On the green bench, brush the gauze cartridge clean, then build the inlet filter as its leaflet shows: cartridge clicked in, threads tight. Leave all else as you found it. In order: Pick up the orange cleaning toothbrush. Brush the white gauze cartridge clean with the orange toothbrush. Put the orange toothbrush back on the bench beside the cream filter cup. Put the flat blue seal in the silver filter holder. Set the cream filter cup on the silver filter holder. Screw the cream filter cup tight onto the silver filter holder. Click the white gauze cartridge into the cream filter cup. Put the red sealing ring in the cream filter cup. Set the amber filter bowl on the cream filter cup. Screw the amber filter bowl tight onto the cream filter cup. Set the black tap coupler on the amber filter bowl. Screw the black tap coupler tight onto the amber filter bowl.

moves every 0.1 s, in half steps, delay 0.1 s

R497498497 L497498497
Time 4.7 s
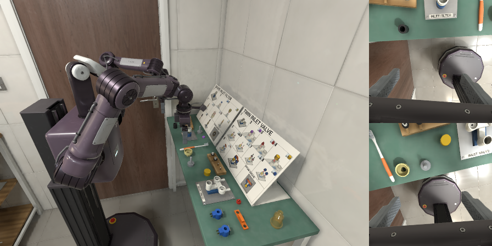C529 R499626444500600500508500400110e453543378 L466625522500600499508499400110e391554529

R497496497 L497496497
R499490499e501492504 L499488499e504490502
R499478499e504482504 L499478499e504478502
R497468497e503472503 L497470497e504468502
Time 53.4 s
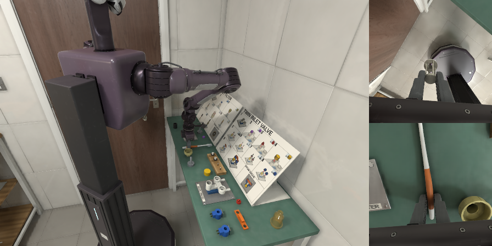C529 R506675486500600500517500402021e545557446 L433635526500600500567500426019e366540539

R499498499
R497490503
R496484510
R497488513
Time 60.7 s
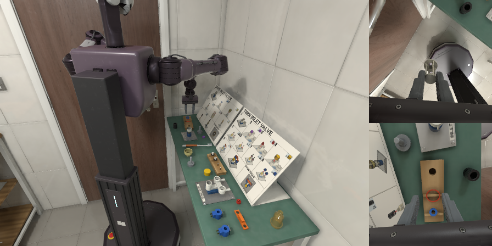C529 R509650556500600500400500494040e543552496 L437625541500600500566500425019e369527546

R496502515500574500500
R495500518500576500500
R494500516500576500500
R494500516499574498500
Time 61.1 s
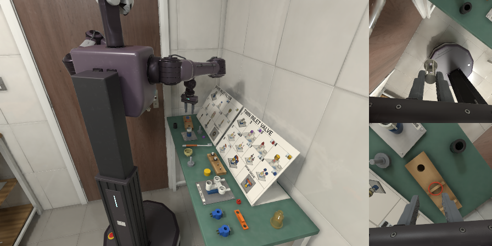C529 R508651560499600500413499550040e541556498 L437625541500600500566500425019e369527546

R496502515499574498500
R497502517502574499500
R496502515502576499500e484500515
R496500515500576500500e480494520
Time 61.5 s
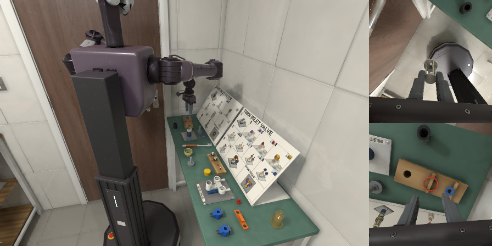C529 R508652564500600500455500589040e538559501 L437625541500600500566500425019e369527546

R495500518500574500500e479504519
R496502515500574500500e481512515
R496502515500576500500
R496502515500576500500e479504516
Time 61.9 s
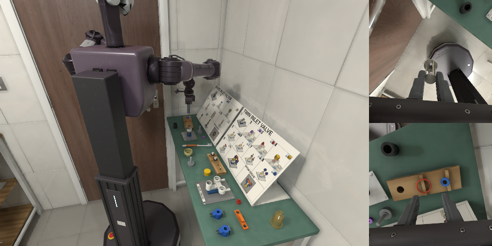C529 R507652568500600500511500599040e535560503 L437625541500600500566500425019e369527546

R496504515500574500500e478502517
R496502515502574499500e478510517
R496504515500576500500e477514515
R496506515500576500500
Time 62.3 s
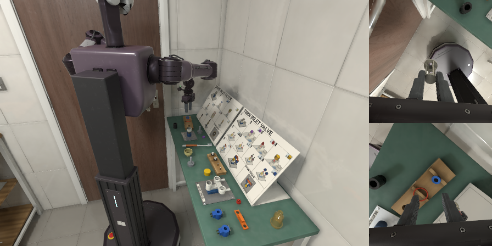C529 R506653572500600500564500577040e532561506 L437625541500600500566500425019e369527546

R497506514500574500500
R496506512500570500500
R497504509500566500500
R496502508500550500500
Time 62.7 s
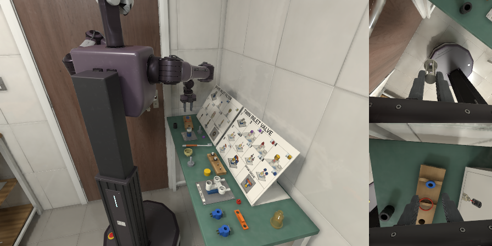C529 R506655576500600500595500531040e528565508 L437625541500600500566500425019e369527546

R498502504499530498500
R498500501501514497500
R498498497502504499500
hold
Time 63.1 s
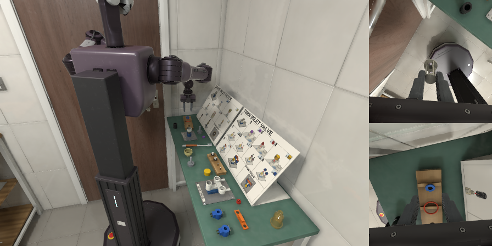C529 R506656577501600500599499511040e525566509 L437625541500600500566500425019e369527546

hold
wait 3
R496498498
hold
hold
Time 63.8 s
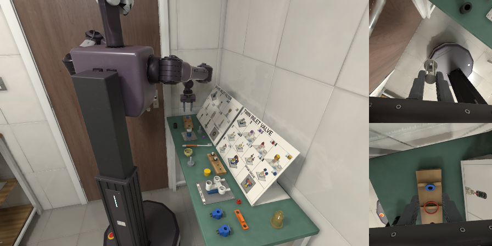C529 R506656577500600500599500511040e526566509 L437625541500600500566500425019e369527546

hold
R498504497
R498514497
R499530496
R499542496
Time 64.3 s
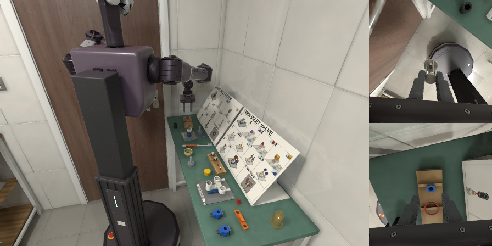C529 R505657577500600500599500511040e525567509 L437625541500600500566500425019e369527546

R497542495
R498532497
R499522496
R498514497
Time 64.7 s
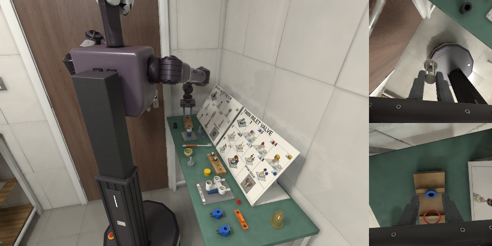C529 R506666577500600500599500511040e522571510 L437625541500600500566500425019e369527546

R498510497
hold
R498500497
R499498498500500500497
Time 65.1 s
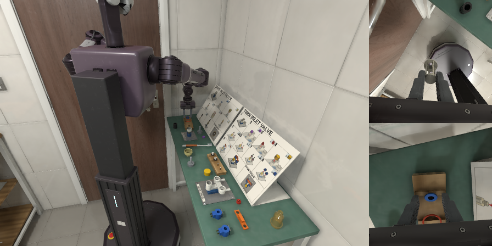C529 R506669577500600500599500511040e521572510 L437625541500600500566500425019e369527546

hold
R498498497
hold
R499498496
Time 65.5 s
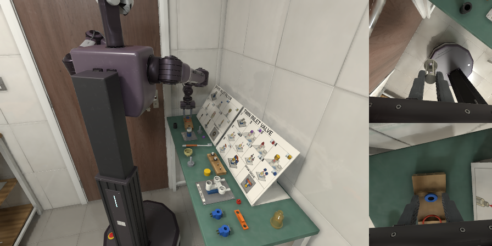C529 R505669577500600500599500511040e521572510 L437625541500600500566500425019e369527546

R499498496500500500497
hold
R498498497500500500497
hold
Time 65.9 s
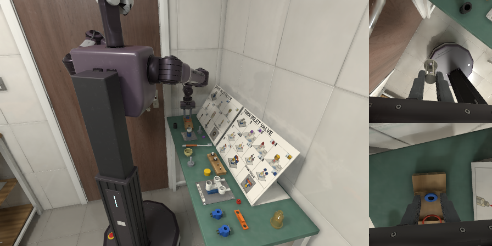C529 R506669577500600500599500511034e521572510 L437625541500600500566500425019e369527546

R499496498500500500497
hold
R499498496500500500497
hold
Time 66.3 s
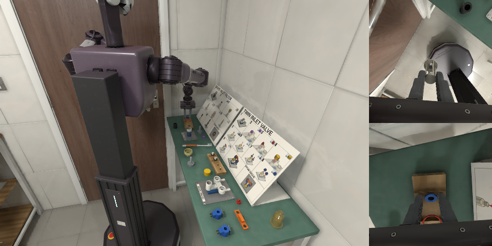C529 R506669577500600500599500511028e521572510 L437625541500600500566500425019e369527546

R498498497500500500497
hold
R498498497500500500497
hold
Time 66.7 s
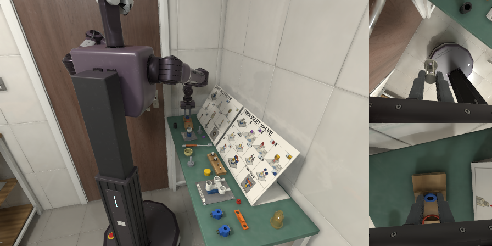C529 R505669577500600500599500511022e521572510 L437625541500600500566500425019e369527546

R499500496500500500497
hold
R499502496500500500497
R499502496500500500497
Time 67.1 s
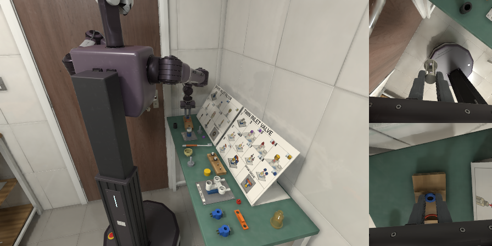C529 R505668577500600500599500511018e521572510 L437625541500600500566500425019e369527546

R499502496500500500497
R499502496500500500497
R499502496500500500497
R499502496500500500497
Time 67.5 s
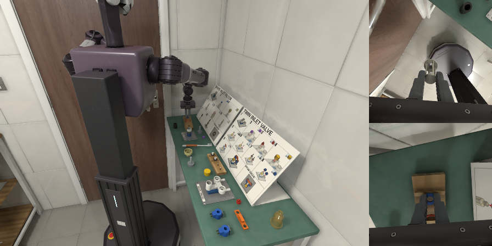C529 R506669577500600500599500511012e521572510 L437625541500600500566500425019e369527546

hold
R498502497500500500497
hold
hold
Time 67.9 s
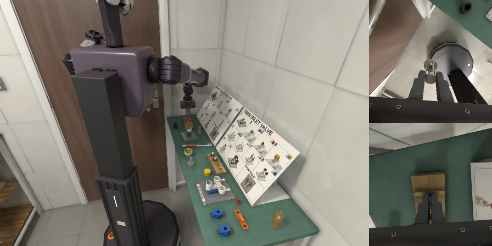C529 R506669577500600500599500511000e521572510 L437625540500600500566500425019e369527546

hold
R499492496
R499480496500500500535
R499468498
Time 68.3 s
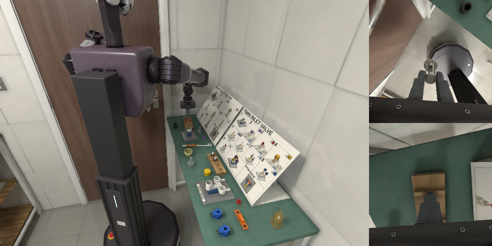C529 R506668577500600500599500511000e522572510 L437625541500600500566500425019e369527546

R498464497
R498464494
R499468491
R498476494
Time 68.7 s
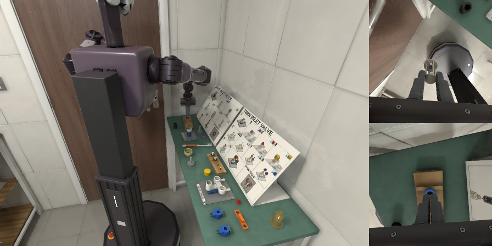C529 R506661577500600500599500511010e525569509 L437625541500600500566500425019e369527546

R498484494
hold
hold
hold
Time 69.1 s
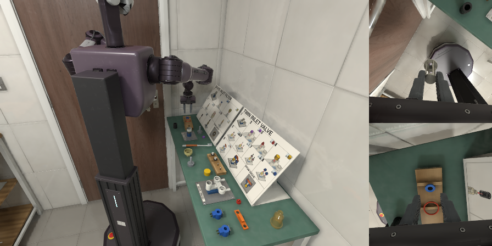C529 R506658576500600500599500511035e526568508 L437625541500600500566500425019e369527546

R499504496500502500500
R498514494
R497528492500502500500e486508507
R497540492499504498500
R499538496
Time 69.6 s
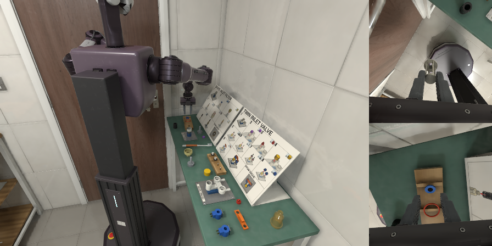C529 R506662575500600500600500510035e525569508 L437625541500600500566500425019e369527546

R499532496
R498520497
R498514497
R498508497
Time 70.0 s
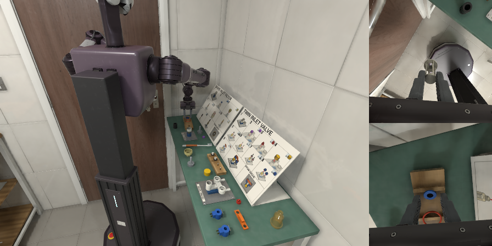C529 R505669575500600499600500508035e523572509 L437625541500600500566500425019e369527546

R498504497
hold
hold
R499498496502500499497
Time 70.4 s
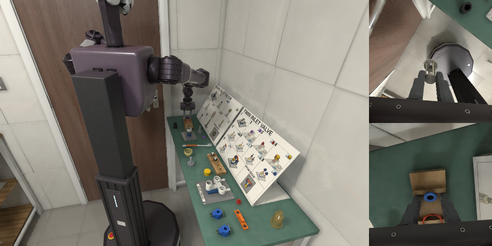C529 R505671575500600499600500508035e522573509 L437625541500600500566500425019e369527546

hold
hold
hold
R499498498500500500497
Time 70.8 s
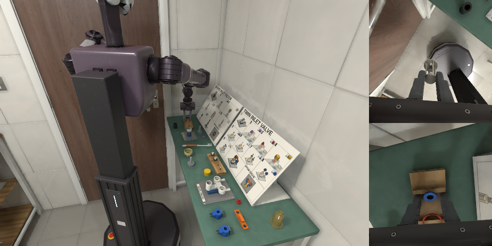C529 R505671575501600500600499508032e523573509 L437625541500600500566500425019e369527546

R499498498500500500497
R498498497500500500497
R498498497500500500497
R499498496500500500497
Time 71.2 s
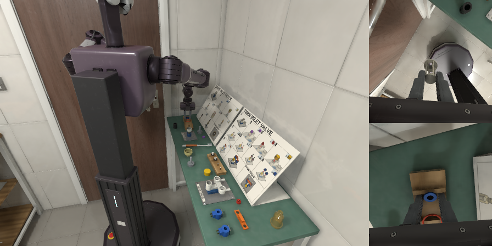C529 R505671575500600500600500508026e522573509 L437625541500600500566500425019e369527546

R499498496500500500497
R498498497500500500497
R499498498500500500497
hold
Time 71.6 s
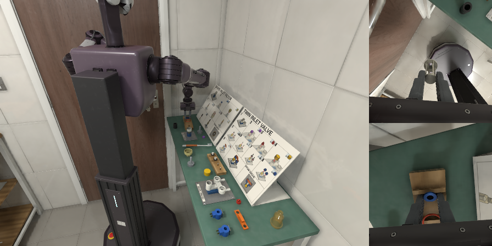C529 R505671575500600500600500508024e522573509 L437625541500600500566500425019e369527546

R498498497500500500497
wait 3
R499492496
R499490496
R499492491
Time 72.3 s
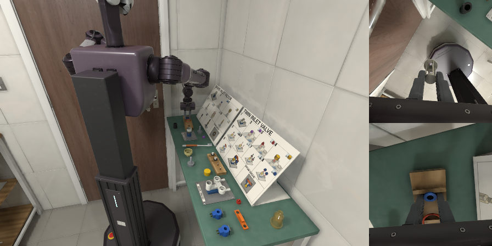C529 R505670575500600500600500508023e522573509 L437625541500600500566500425019e369527546

R499494484
R500500486
R499504491500500500510
hold
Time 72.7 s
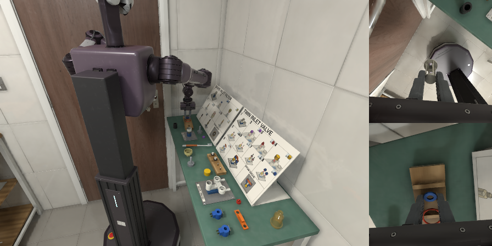C529 R506670573500600500600500508023e525573507 L437625541500600500566500425019e369527546

hold
hold
hold
hold
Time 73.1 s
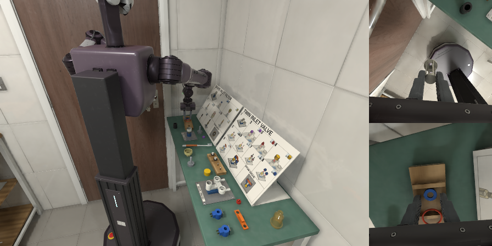C529 R506670573500600500600500508033e525573507 L437625541500600500566500425019e369527546

R498498504
R498498511503500501500
hold
R497500499500500500500
R498502497
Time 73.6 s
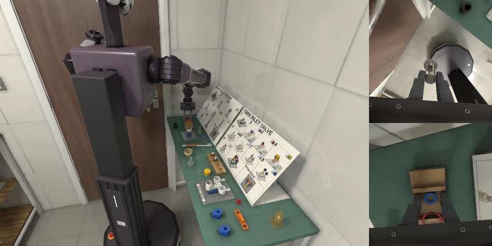C529 R506670575500600501600500508033e524573508 L437625541500600500566500425019e369527546

R499502496
hold
R499500498
R499500498500500500497
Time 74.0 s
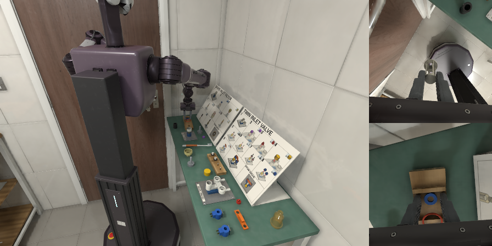C529 R506671575500600500600500508033e523573508 L437625541500600500566500425019e369527546

R498498497
hold
hold
hold
